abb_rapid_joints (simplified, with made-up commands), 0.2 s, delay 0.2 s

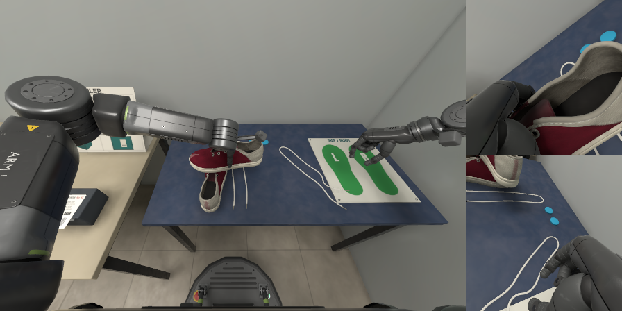R joints 40 74 -24 87 107 -80 -37, 436 -431 200, -13 12 -98, 71 71 0, 17, tips 15 24 124, 15 70 126, 6 43 74, -10 40 66, -21 39 60. L joints 103 18 -110 105 57 -74 101, 493 15 150, 0 0 -100, -100 -8 0, 72, tips 15 -3 125, 21 -88 125, 4 -91 125, -12 -94 122, -27 -94 108. Torso joints 276. Base. Head 0 46. Camera 99 -3 603, 66 0 -75, 0 -100 0
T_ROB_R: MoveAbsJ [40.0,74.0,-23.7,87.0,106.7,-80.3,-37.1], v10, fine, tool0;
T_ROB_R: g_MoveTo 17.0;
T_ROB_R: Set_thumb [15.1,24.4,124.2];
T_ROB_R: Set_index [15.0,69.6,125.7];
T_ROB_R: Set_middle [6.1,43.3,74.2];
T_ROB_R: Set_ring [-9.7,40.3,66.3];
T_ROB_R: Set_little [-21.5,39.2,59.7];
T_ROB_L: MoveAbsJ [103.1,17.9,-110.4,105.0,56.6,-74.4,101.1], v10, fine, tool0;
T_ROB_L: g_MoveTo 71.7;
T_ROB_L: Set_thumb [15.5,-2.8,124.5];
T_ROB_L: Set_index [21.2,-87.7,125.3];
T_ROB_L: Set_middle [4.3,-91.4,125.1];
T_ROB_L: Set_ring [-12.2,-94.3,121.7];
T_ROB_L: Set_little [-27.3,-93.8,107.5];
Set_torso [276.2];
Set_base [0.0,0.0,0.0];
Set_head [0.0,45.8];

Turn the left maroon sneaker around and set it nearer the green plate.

T_ROB_R: MoveAbsJ [39.7,73.9,-23.8,86.9,106.7,-80.1,-37.3], v10, fine, tool0;
T_ROB_R: g_MoveTo 16.7;
T_ROB_R: Set_thumb [15.4,24.8,124.8];
T_ROB_R: Set_index [15.6,69.1,125.8];
T_ROB_R: Set_middle [6.0,43.5,73.8];
T_ROB_R: Set_ring [-9.7,40.4,65.6];
T_ROB_R: Set_little [-21.7,39.2,59.7];
T_ROB_L: MoveAbsJ [103.0,15.9,-110.5,103.3,56.0,-63.4,87.1], v150, fine, tool0;
T_ROB_L: g_MoveTo 57.2;
T_ROB_L: Set_thumb [14.8,-36.7,120.5];
T_ROB_L: Set_index [20.9,-70.6,124.2];
T_ROB_L: Set_middle [3.8,-83.1,124.3];
T_ROB_L: Set_ring [-12.5,-90.5,122.4];
T_ROB_L: Set_little [-27.5,-92.5,108.2];
Set_torso [277.9];
Set_base [0.1,0.0,0.0];
